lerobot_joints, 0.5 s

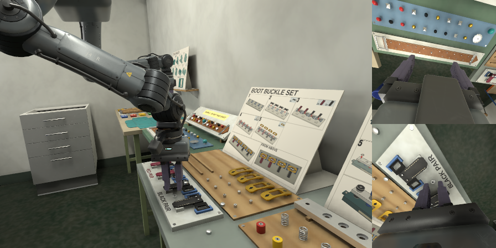R joints -36 24 6 99 -42 -55 -18, 172 -364 848, 0 0 -100, -90 44 0, 22. L joints -13 -2 9 113 3 -100 -12, 351 303 1002, 0 0 -100, 0 -100 0, 94. Torso joints 674. Base. Camera 28 -943 1130, 31 93 -20, 94 -33 -7
{"right_j1.pos": -35.7, "right_j2.pos": 23.9, "right_j3.pos": 6.1, "right_j4.pos": 98.6, "right_j5.pos": -42.5, "right_j6.pos": -54.9, "right_j7.pos": -17.9, "right_grip.pos": 23, "left_j1.pos": -12.9, "left_j2.pos": -1.6, "left_j3.pos": 9.1, "left_j4.pos": 112.9, "left_j5.pos": 2.8, "left_j6.pos": -99.9, "left_j7.pos": -12.0, "left_grip.pos": 100, "t1.pos": 674.3, "forward.pos": 0.0, "left.pos": 0.0, "turn_left.pos": 0.0}

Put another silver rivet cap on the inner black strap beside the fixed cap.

{"right_j1.pos": -34.7, "right_j2.pos": 32.9, "right_j3.pos": -2.8, "right_j4.pos": 98.8, "right_j5.pos": -41.0, "right_j6.pos": -50.5, "right_j7.pos": -32.5, "right_grip.pos": 23, "left_j1.pos": -12.9, "left_j2.pos": -1.6, "left_j3.pos": 9.1, "left_j4.pos": 112.9, "left_j5.pos": 2.8, "left_j6.pos": -99.9, "left_j7.pos": -12.0, "left_grip.pos": 100, "t1.pos": 674.3, "forward.pos": 0.0, "left.pos": 0.1, "turn_left.pos": 0.0}
